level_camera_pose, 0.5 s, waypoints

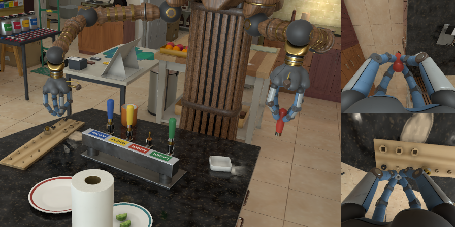R -481 778 1715, 1 100 1, -84 1 -54, 14, tips 0 -17 178, 17 0 179, 0 17 179, -16 0 179. L 423 500 1213, 0 100 0, -92 0 -39, 22, tips 0 21 178, 21 1 179, 0 -20 178, -21 0 178. Base. Camera 860, 3 40 92, 100 -8 0
R380694679501600501416501446014t500500500i500500500m500500500r500500500 L606625553500600500408500461022t500500500i500500500m500500500r500500500 B500500500

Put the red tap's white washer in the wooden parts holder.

R380697679500600500416500446000t500507496i487500493m500489494r513500493 L606625553499600500408499462008t498488493i485498492m500520489r513500494
